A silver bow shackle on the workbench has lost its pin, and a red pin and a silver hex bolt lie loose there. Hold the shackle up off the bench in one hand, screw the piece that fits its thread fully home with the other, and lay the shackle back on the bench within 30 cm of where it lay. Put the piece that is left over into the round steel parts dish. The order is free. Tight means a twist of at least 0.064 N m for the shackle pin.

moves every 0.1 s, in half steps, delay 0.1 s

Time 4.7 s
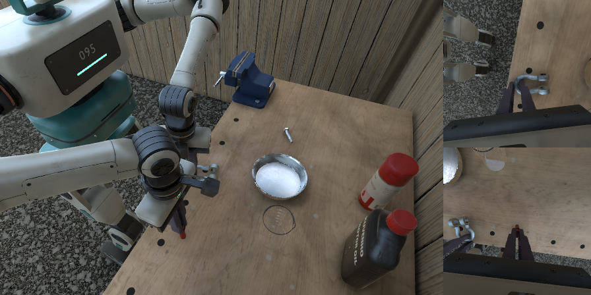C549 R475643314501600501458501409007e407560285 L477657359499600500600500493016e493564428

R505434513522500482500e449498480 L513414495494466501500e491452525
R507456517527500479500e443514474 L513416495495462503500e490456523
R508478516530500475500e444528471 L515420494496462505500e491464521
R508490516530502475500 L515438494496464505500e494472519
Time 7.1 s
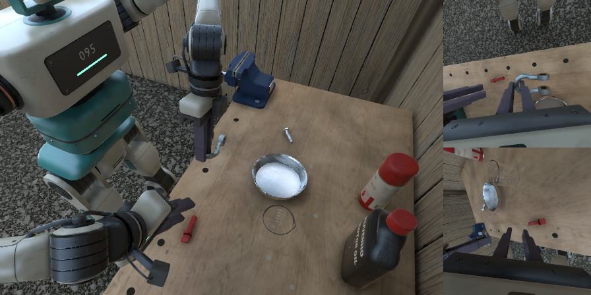C549 R480635319534573559436564457030e382577274 L489628351492597479539522589016e492551439

R499522489515520528500 L508496485497464511500
R500522487513522529500e522496504 L509498486497462511500
R501522488513522529500 L510498485499464512500
R501522488513520529500 L510498485498464513500
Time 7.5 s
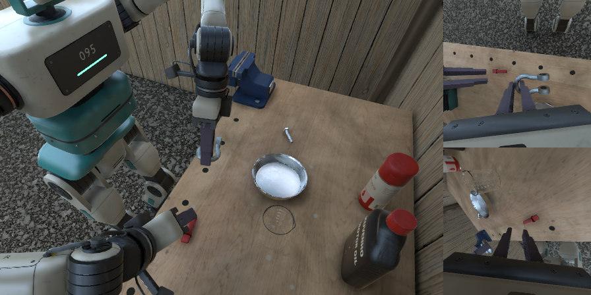C549 R479640317527573562418551475030e387578274 L491628348490596474510527596016e491550439

R499524489511520530500 L510500485498464513500
R499522489511522530500 L510498485498464513500
R499522489511522530500 L509496486499464514500
R500524487511520530500 L509498486499464514500
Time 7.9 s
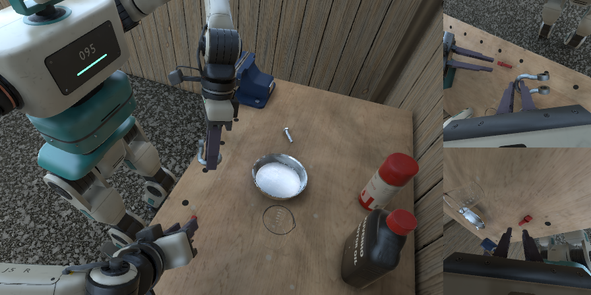C549 R479645314521573565406533494030e392579275 L493628344488595470481528594016e491551438

R500522487510520531500 L510498485499464514500
R499520489509518529500 L510498485499466514500
R500516491507516526500 L510498485499466516500
R499514494506512520500e520500508 L509498486499466516500e497500495
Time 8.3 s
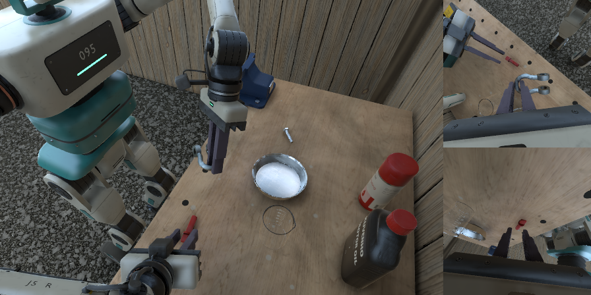C549 R479650311514571569401510510030e398581277 L496628341487593465453525585016e492552437

R500508496503508510500 L510498485499466516500e497498495
L509498486499466516500e497500495
R500500500500500500500 L509498486499468516500
L508498489499476512500
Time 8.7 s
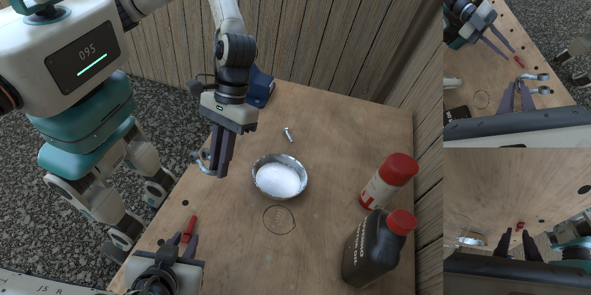C549 R479652310512571570401500517030e401581278 L498628337484591461428517567016e491553436

L506498494499486507500
L502498499500492504500
L500498500
hold
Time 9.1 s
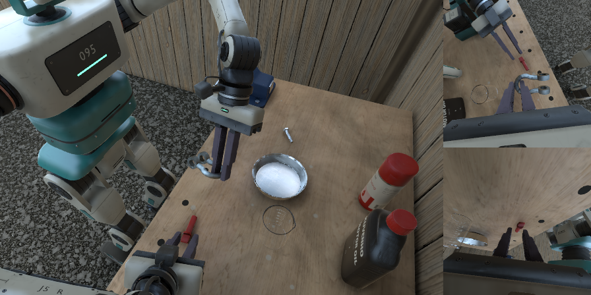C549 R479652310512571570401500516030e401581278 L499628336484590459421513559016e491553436

hold
R497504504500506500500
R493506508500512500500
R489508510500516500500 L498498501
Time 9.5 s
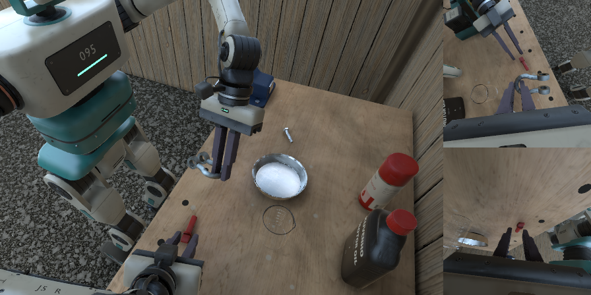C549 R479652311514571569402500519030e400581278 L499628336484590459421513559016e491553435

R490512512500518500500
R493518508
R496524502500504500500
R500528500
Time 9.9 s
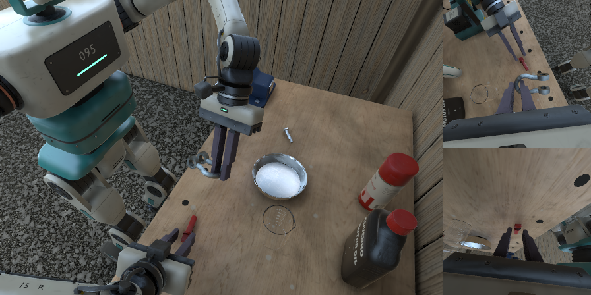C549 R477656313520571568404500529030e394581275 L499627336484590459421513559016e491553435

R500528500500500500470
R500518500
R500506500
hold
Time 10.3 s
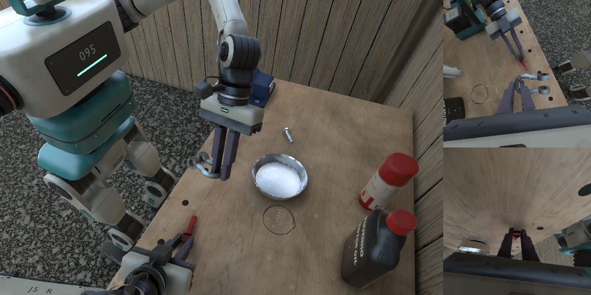C549 R477660313520571568404500529019e395584276 L499628336484590459421513559016e491553435

R498502501
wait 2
R498490501
R498474501
R500448504497502499500e483470498
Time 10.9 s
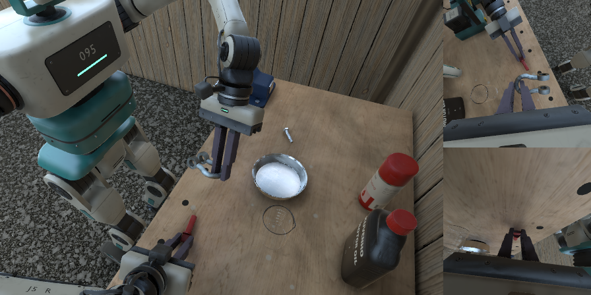C549 R477659313520571568404500529019e394583276 L499628336484590459421513559016e491553435

R497428506492504498500e471454497
R490418515485508497500
R485416524478514496500
R483416527473516496500
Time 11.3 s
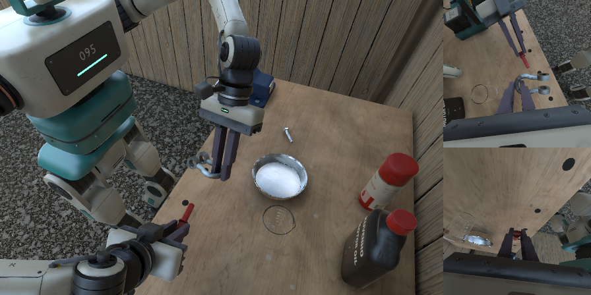C549 R475641316526578557407506535019e384571275 L499628336484590459421513559016e491553435

R481416528472516494500e450462504
R482416530473518492500e456464507
R482418530473520492500
R481428528474518493500
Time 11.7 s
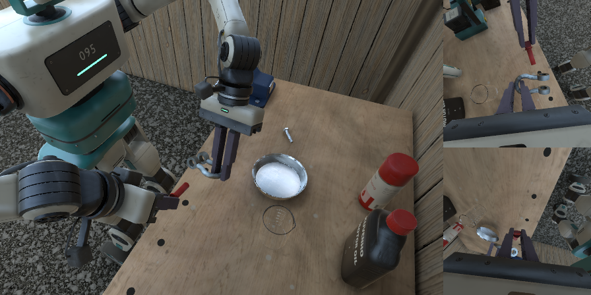C549 R471623322538586534413520545019e374562277 L499628336484590459421513559016e491553435

R484442526476516492500
R492468523483512493500
R498490522491508496500
R505502518
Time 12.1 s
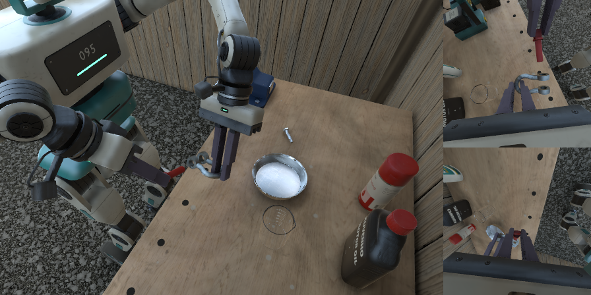C549 R469615327544588519418531549019e372556279 L499628336484590459421513559016e491553435

R510506515
R511508512
R509504509
R506502506
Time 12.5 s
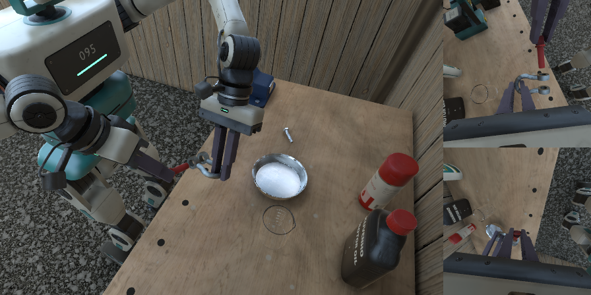C549 R471616330544588518419531550019e376553280 L499628336484590459421513559016e491553435

hold
hold
hold
R499502503499502498500
R501504506
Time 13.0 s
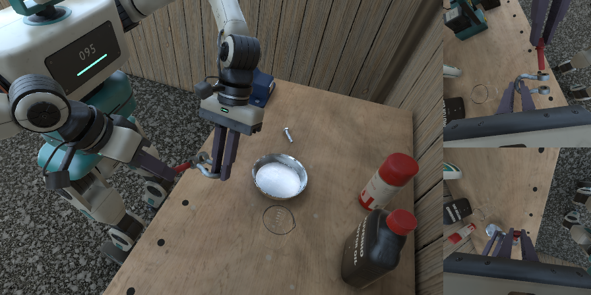C549 R471617330544588518419531550019e377553280 L499628336484590459421513559016e491553435

R505506509502500499500
R506506511502500499500
R505504509
R505504509
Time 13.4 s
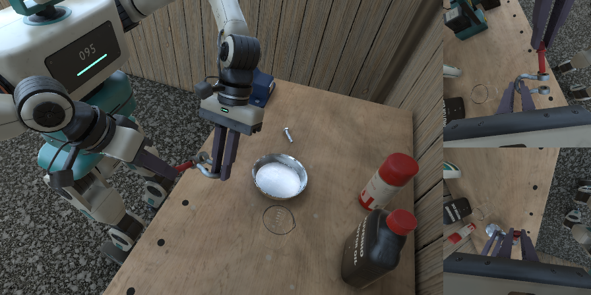C549 R472618332545587518420532550019e378552281 L499628336484590459421513559016e491553435

R509506509e510488506
R512508514502500499500
R517508518
R521510523
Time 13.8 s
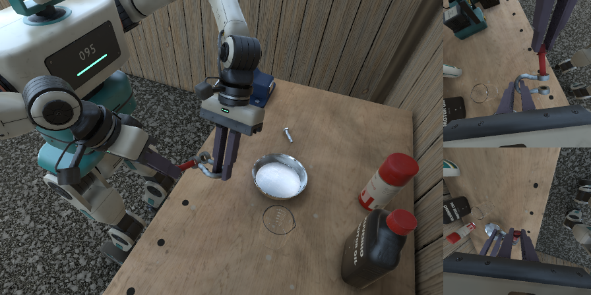C549 R474619334545587518419531550019e380551282 L500628337485590460421514560016e491553436

R522510525
R517510520
R513508516
R511506512
